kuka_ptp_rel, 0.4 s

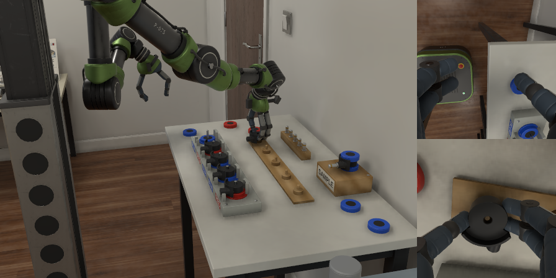R joints -34 43 35 40 -69 97, 572 191 878, 0 0 -100, 26 -96 0, 32, tips 0 -24 144, 12 25 146, -12 24 146. L joints 75 -19 132 48 -98 114, 246 449 973, 14 -1 -99, 99 -8 14, 61, tips 0 40 145, 12 -39 147, -12 -39 146. Torso joints 712. Base. Camera 107 -1292 1510, 18 91 -39, 98 -20 -3

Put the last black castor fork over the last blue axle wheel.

R: PTP_REL {A1 -0.83, A2 -6.15, A3 19.01, A4 -2.48, A5 -9.46, A6 9.10}
R: GRIP(17.1)
R: SET_thumb({thumb_x 0.0, thumb_y -6.9, thumb_z 3.0})
R: SET_index({index_x 0.0, index_y 4.3, index_z 2.0})
R: SET_middle({middle_x 0.0, middle_y 5.0, middle_z 2.1})
L: PTP_REL {A1 0.06, A2 -0.02, A3 0.03, A4 0.03, A5 -0.04, A6 -0.03}
L: GRIP(61.6)
